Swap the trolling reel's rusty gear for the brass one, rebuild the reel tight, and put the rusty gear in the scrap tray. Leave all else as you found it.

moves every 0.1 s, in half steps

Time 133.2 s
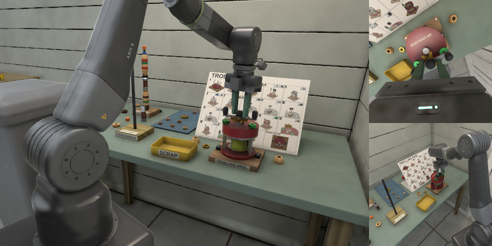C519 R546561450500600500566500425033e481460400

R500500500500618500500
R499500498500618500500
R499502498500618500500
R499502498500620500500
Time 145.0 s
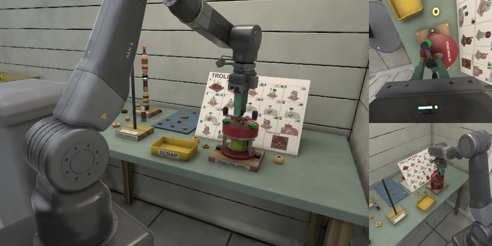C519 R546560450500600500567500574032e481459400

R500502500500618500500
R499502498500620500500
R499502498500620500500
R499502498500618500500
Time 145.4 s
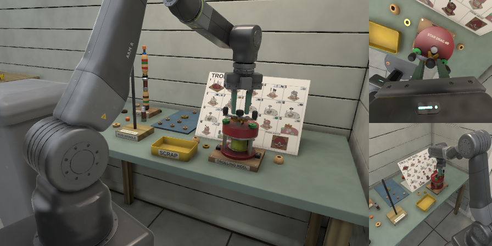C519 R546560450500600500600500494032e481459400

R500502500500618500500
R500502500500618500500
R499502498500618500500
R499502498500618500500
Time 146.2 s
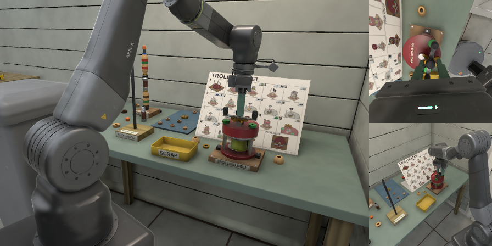C519 R546560450500600500473500404032e481459400

R498502501500618500500
R498502501500618500500
R499502498502618499500
R499502498502620499500
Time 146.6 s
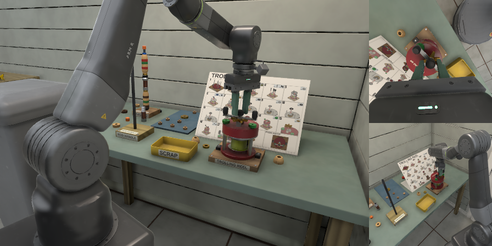C519 R546560450500600500408500461032e481459400

R499502498500620500500
R500502500500618500500
R500502500500610500468
R499500498502572499500
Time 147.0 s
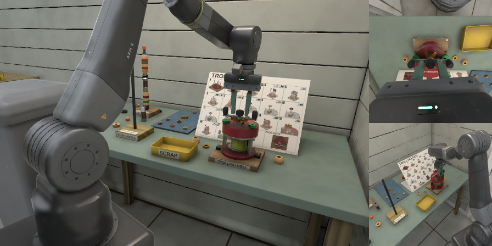C519 R546561450500600500409500541032e481460400

R499500498502522499500
R499500498500458500500
R500502500498406501500
R500502500500386500500
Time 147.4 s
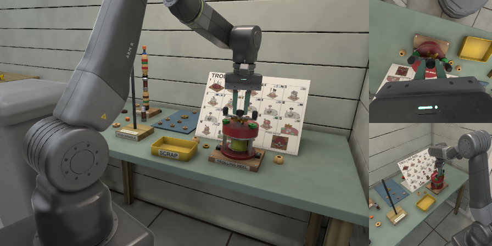C519 R546560450500600500400500502024e481459400

R500502500500382500500
R500502500500380500500
R500502500500380500500
R500502500500380500500
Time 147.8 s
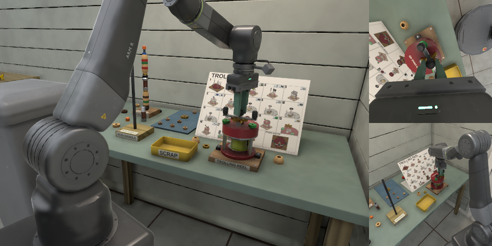C519 R546560450500600500428500431024e481459400

R500502500500380500500
R500502500500382500500
R500502500500382500500
R500502500500380500500
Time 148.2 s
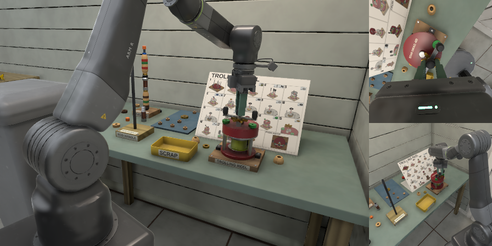C519 R546560450500600500509500400024e481459400

R500502500500380500500
R499502498499380498500
R499502498499380498500
R500502500500382500500
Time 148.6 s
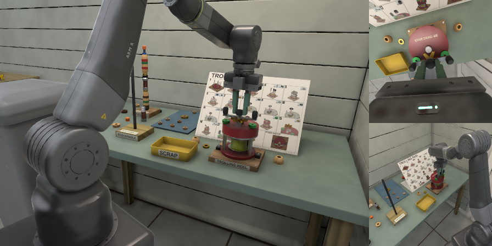C519 R546560450500600500589500455024e481459400

R500502500499382498500
R500502500499380498500
R500502500500380500500
R500502500500380500500
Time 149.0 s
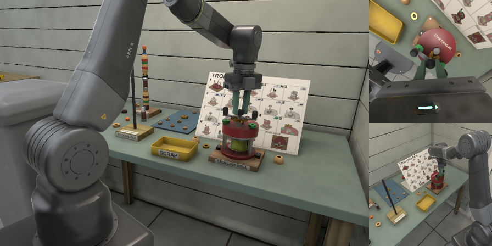C519 R546560450500600500591500542024e481459400

R500502500499380498500
R500502500500380500500
R500502500500382500500
R500500500500382500500
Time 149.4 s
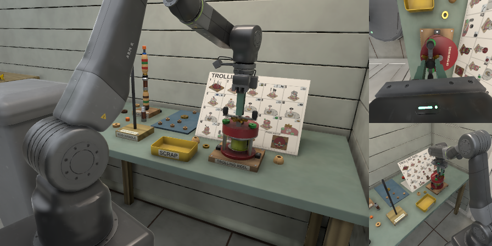C519 R546560450500600500524500597023e481459400

R500498500500380500500
R499498498502380499500
R499498498502390499500
R499498498500430500500
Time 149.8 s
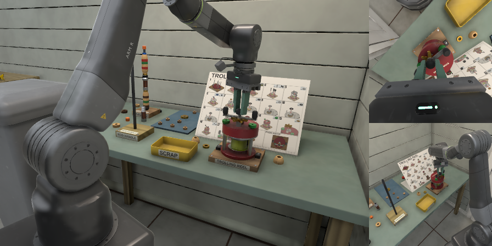C519 R546560450500600500445500584023e481459399

hold
R500502500500496500500
R500502500
R499498498
R499488498
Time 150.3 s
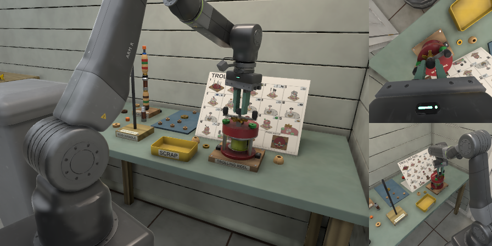C519 R546559450500600500441500581023e481459399

R499478498
R498472501500502500500
R496472501500506500500
R480478506500520500500
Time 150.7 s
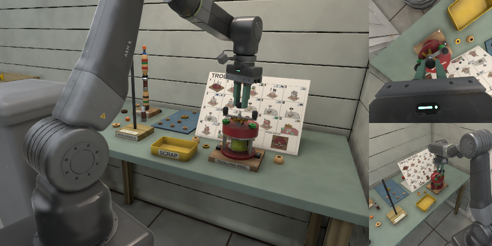C519 R546554450500600500442500581023e479458398

R459486511500538500500
R432500521500552500500
R414514527500560500500
R403524532500564500500
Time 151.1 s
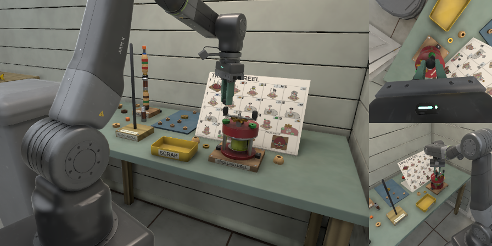C519 R535552453500600500470500595023e472455397

R400528531500564500500
R400532531501562502500
R400534531501562502500
R400536531501562502500
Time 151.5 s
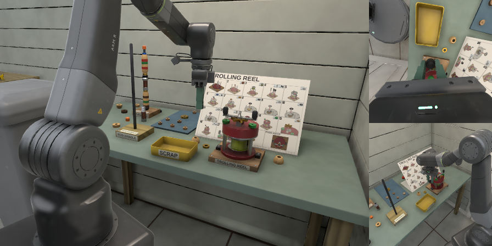C519 R514559460500600500516500599023e463454398

R402536530500560500500
R402536530500560500500
R403536532501560502500
R403534532501560502500
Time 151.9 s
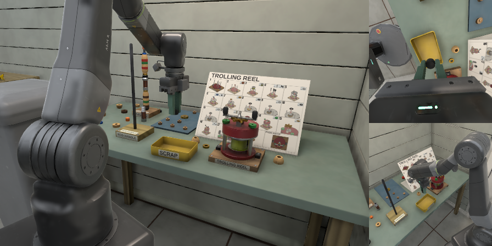C519 R490567468501600500563500578023e456454402

R402534530501560502500
R400536531501560502500
R403538532501560502500
R403538532500562500500
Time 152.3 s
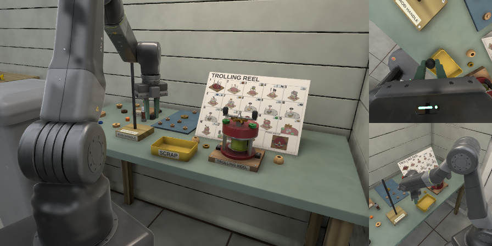C519 R468575475500600500590500543023e448457408

R405542530500564500500
R408546531501564502500
R413552528501566502500
R422560524501566502500
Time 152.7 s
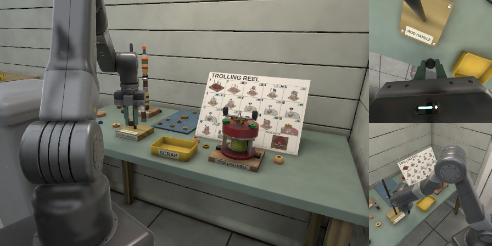C519 R448585482501600500600499496023e439462416

R436566519501562502500
R460558512501550502500
R482548505501534502500
R494542502500518500500
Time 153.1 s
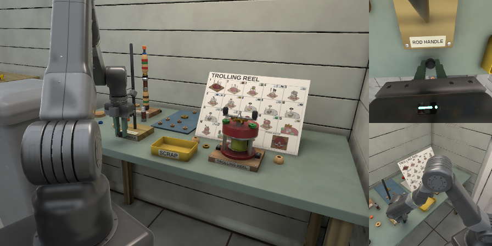C519 R438597485500600500591500459023e433468425

R500540500
R502530499
R502520499
hold
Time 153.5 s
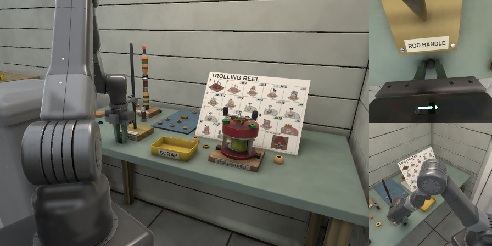C519 R438603485500600500590500457024e432472429

R502508499
hold
hold
R501508497500500500510
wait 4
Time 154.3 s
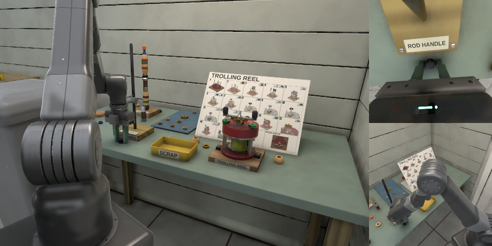C519 R438604485500600500590500457033e432472429

hold
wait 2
R502492499
R502480499
R502466499500502500500
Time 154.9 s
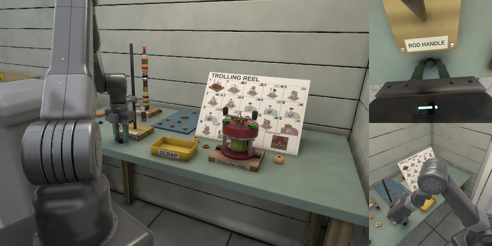C519 R438602485500600500590500457033e432471428

R503456498500506500500
R510442491500514500500
R520430479500522500500
R535426467500528500500
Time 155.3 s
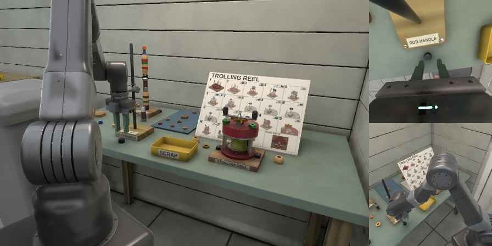C519 R440589483500600500585500448033e435464419

R549428455500532500500
R557436445500532500500
R563444440500530500500
R567452438500528500500
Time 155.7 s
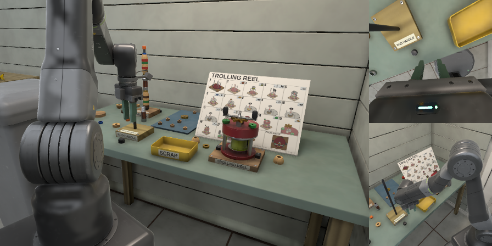C519 R452574472500600500571500429033e442455404

R568458437499528498500
R571460437499528498500
R576460441500528500500
R580460446500528500500
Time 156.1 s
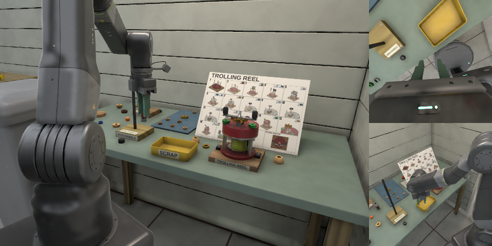C519 R468565459500600501554501416033e447449389

R582462454499530498500
R586462459499530498500
R589460467499528498500
R591460475500528500500
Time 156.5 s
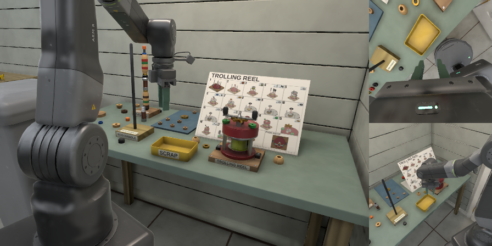C519 R486556450500600501534500406033e451447380

R594462482500530500500
R596462488499530498500
R596462496499528498500
R595464501499528498500
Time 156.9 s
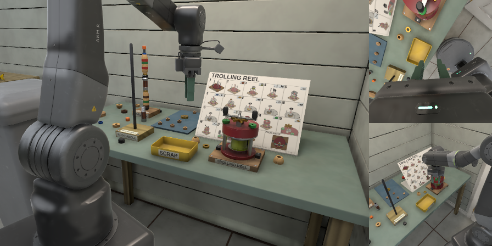C519 R507547447500600500513500401033e456448381

R597466504499528498500
R598472506500530500500
R599480508500532500500
R598498509499536498500
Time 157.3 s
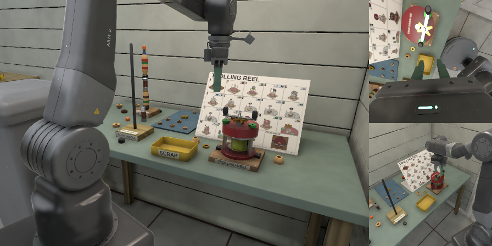C519 R528540448499600500490500401033e466451388

R593516509499540498500
R574542506502540499500
R550562502502536499500
R526566502499526498500
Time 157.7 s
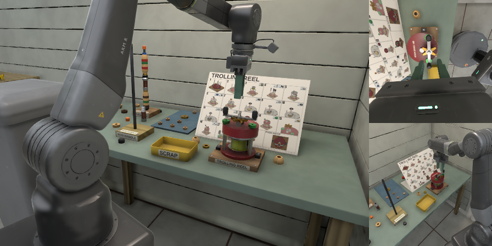C519 R545548449500600500462500408033e477457396

R510560500499516498500
R502554499
R499552498
R497540499
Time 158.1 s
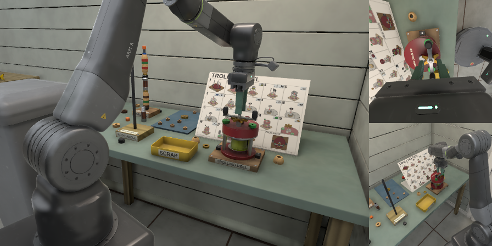C519 R546560450500600500455500411033e481459400

R497526499502500499467
R499512498
R499506498
hold
